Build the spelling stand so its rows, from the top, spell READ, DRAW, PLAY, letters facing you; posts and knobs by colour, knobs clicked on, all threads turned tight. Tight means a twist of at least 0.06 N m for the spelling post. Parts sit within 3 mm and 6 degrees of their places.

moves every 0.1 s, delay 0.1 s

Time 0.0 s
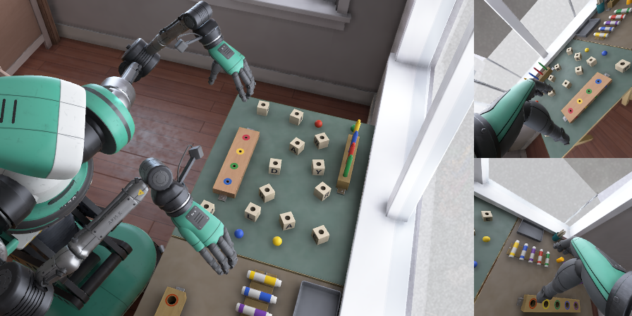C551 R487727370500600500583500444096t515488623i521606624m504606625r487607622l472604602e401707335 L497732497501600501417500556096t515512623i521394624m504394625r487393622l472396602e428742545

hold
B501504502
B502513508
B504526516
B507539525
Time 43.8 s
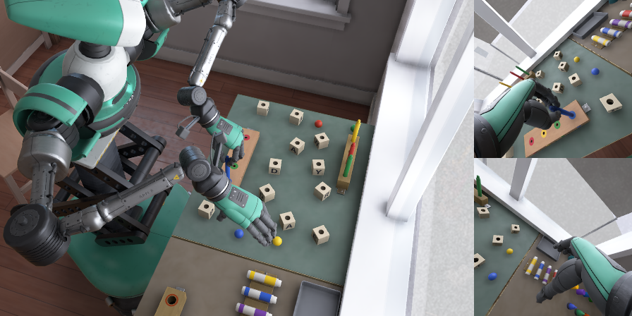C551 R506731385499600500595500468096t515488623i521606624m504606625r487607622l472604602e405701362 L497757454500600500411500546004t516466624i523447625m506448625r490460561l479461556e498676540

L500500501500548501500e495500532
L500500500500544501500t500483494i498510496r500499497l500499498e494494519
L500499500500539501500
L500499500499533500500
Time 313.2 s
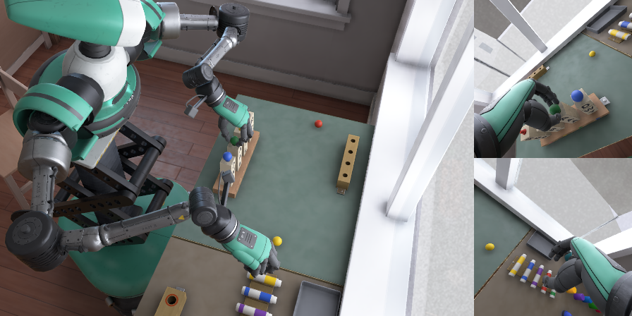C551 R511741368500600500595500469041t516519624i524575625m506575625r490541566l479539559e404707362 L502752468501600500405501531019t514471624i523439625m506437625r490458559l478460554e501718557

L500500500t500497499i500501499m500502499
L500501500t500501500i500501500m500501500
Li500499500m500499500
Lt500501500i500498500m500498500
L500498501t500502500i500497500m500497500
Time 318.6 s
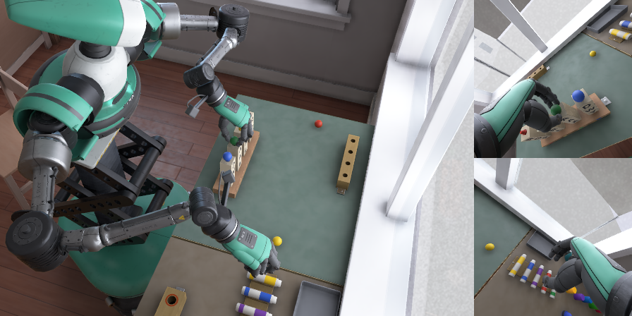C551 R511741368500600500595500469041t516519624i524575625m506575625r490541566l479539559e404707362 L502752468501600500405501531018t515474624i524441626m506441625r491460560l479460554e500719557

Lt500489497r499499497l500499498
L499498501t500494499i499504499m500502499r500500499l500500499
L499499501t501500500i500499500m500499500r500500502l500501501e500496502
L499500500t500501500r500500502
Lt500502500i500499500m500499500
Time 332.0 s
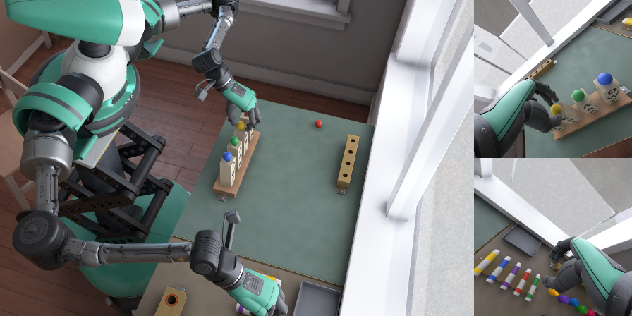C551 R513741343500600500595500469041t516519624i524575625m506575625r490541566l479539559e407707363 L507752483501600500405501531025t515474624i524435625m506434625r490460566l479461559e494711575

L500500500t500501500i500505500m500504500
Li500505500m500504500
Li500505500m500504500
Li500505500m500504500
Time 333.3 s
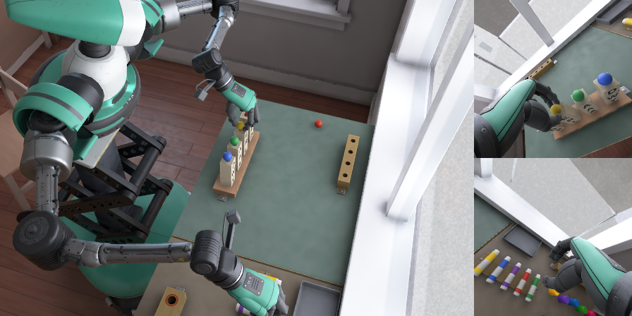C551 R513741343500600500595500469041t516519624i524575625m506575625r490541566l479539559e407707363 L507752483500600500405500531018t515473624i524440626m507439625r490460561l479460555e494711575

Ll500500498
L500498500t500495499i499503499m500502499r500500499l500500499
L500499500t500501500i499500500m499500500r500500501l500500501
L500500500i500499500m500499500
Lt500501500i500498500m500498500
Lt500501500i500498500m501497500r500500501
Lt500502500i500497500m500497500
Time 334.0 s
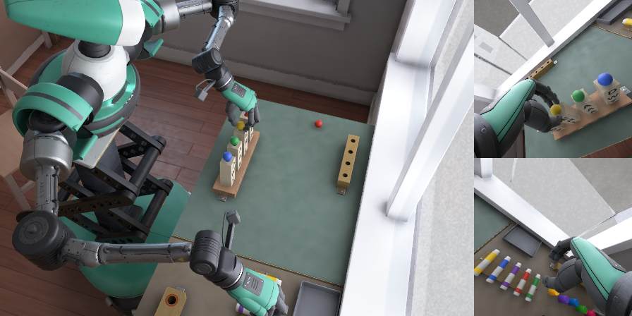C551 R513741343500600500595500469041t516519624i524575625m506575625r490541566l479539559e407707363 L507752483501600500405501531022t515475625i524438626m506438625r491461560l479460555e494711575

Lt500506500i500490500m500492500r500500502l500500502
Lt500505500i500491500l501501502
Lt500502500i500494500r500500502l501501503
Lt500498500r500500502l500500502
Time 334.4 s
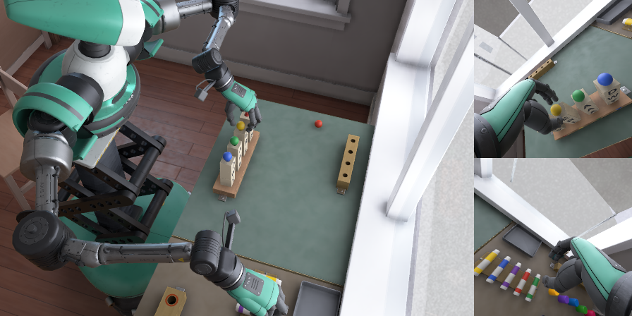C551 R513741343500600500595500469041t516519624i524575625m506575625r490541566l479539559e407707363 L507752483501600500405501531035t515480625i524429626m507430625r491461562l479461556e494711575

L501494501500501500500t500499500i500498500m500498500l500500502
L504486503500502500500r499500502
L516480508500504500500i500499500l500500502
L529480515500507500500l500500501
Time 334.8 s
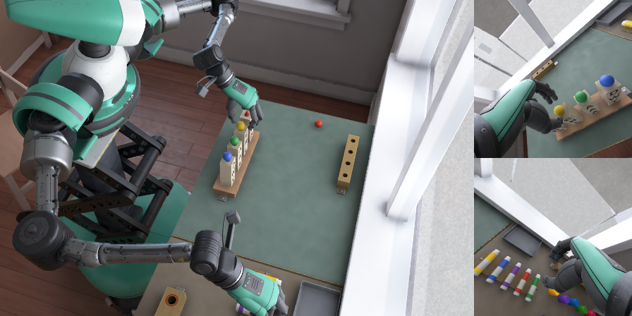C551 R513741343500600500595500469041t516519624i524575625m506575625r490541566l479539559e407707363 L510748484501600500406501534036t515479625i524427626m507428625r490461565l479461559e493709577

L542485522500510500500r500499501
L549492525500512500500r500499501
L552497527500514500500
L552499527500515500500
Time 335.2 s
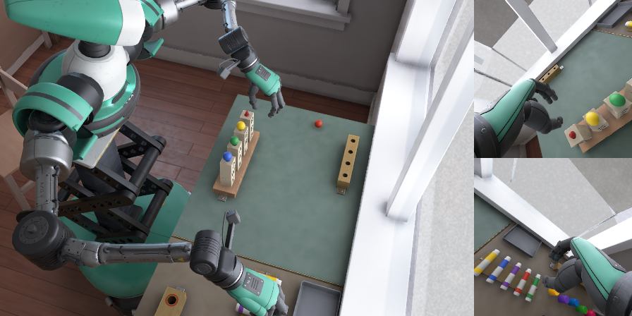C551 R513741343500600500595500469041t516519624i524575625m506575625r490541566l479539559e407707363 L528744493500600501413500549036t515479625i524427626m507428625r490460566l479461560e486708587

L552499527499516500500e491498510
L552500527499517499500e495498506
L552502527500518499500
L552506526500518499500
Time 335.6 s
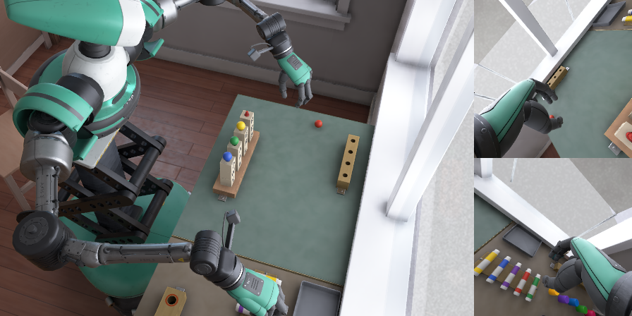C551 R513741343500600500595500469041t516519624i524575625m506575625r490541566l479539559e407707363 L549744504500600500426500568037t515479625i524427626m507428625r490460566l479461560e484708589

L548516524500517499500
L544527523500516499500
L535540518500515499500
L525548513500513499500
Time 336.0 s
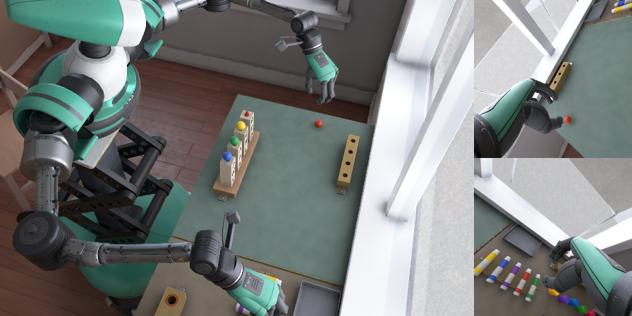C551 R513741343500600500595500469041t516519624i524575625m506575625r490541566l479539559e407707363 L567754513500600500444500583037t515479625i524427626m507428625r490460566l479461560e489712583

L515549508501510499500
L508543505501508499500e504513491
L503531502500505499500e502508494
L501520501500503499500
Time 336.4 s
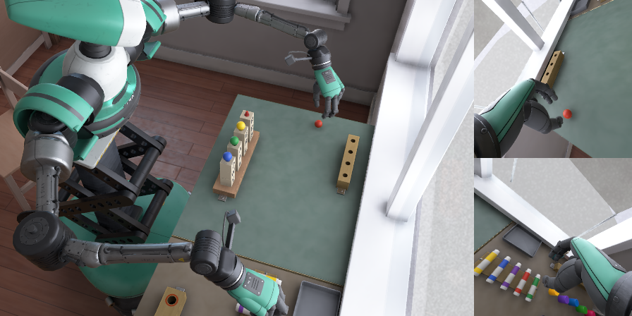C551 R513741343500600500595500469041t516519624i524575625m506575625r490541566l479539559e407707363 L572771515500600501454499589037t515479625i524427626m507428625r490460566l479461560e491718579

L500509500
hold
L500500500500500500500
hold
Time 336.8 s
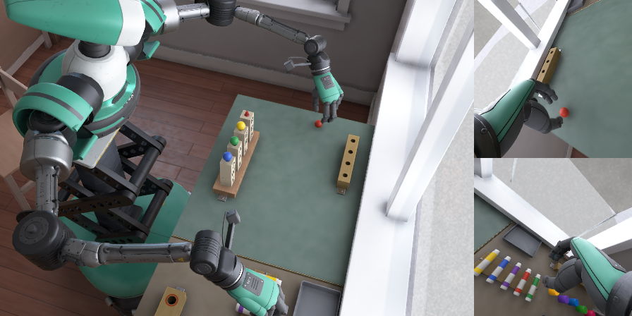C551 R513741343500600500595500469041t516519624i524575625m506575625r490541566l479539559e407707363 L572774515501600501455500589037t515479625i524427626m507428625r490460566l479461560e491719578

hold
L499506500
L499514500
L499520500
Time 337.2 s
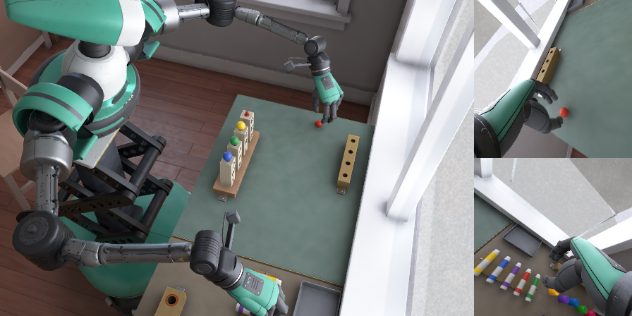C551 R513741343500600500595500469041t516519624i524575625m506575625r490541566l479539559e407707363 L572776515501600501455500589037t515479625i524427626m507428625r490460566l479461560e491720578

L500520500
L500517500
L500512500t500497500i500504500m500502500
L500506500t500495500i500506500m500505500
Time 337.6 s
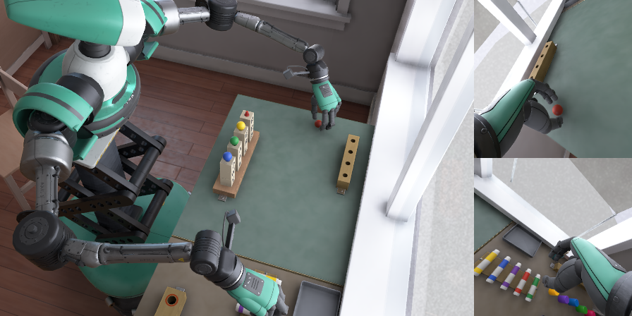C551 R513741343500600500595500469041t516519624i524575625m506575625r490541566l479539559e407707363 L572784515500600501455500589035t515478625i524428626m507428625r490460566l479461560e491722577

L499503500t500495500i500506500
Lt500495500i500506500m500505500
Lt500495500i500506500m500505500
Lt500495500i500506500m500505500
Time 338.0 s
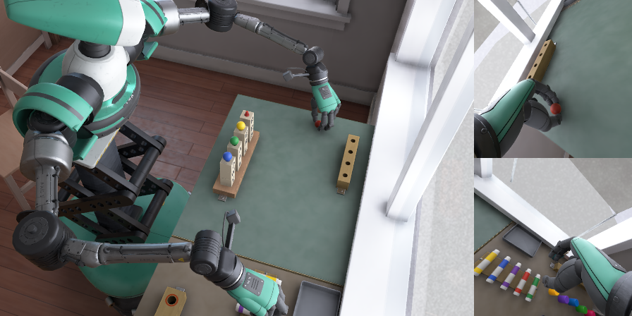C551 R513741343500600500595500469041t516519624i524575625m506575625r490541566l479539559e407707363 L572784515501600501455500589022t515472625i524436626m507434625r490460566l479461560e491723577

Lt500500499i500502499m500505500
Lt500498499i499503499m500501500
Lt501492498i499504499m500501499r500500498l500499499
Lr500500497l501500497
